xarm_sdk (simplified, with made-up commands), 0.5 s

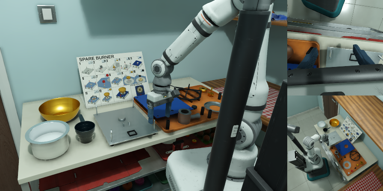R 293 209 123, -2 0 -100, -45 89 1, 86. Base. Camera -450 437 585, 89 -19 -42, -19 -98 3
arm.set_servo_cartesian([292.8, 209.0, 123.0, 179.5, -0.9, -153.0])
arm.set_gripper_position(665)
base.move(0.0, 0.0, 0.0)

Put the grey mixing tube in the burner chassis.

arm.set_servo_cartesian([373.5, 108.7, 102.1, 179.9, -0.5, -145.3])
base.move(0.1, 0.0, 0.0)
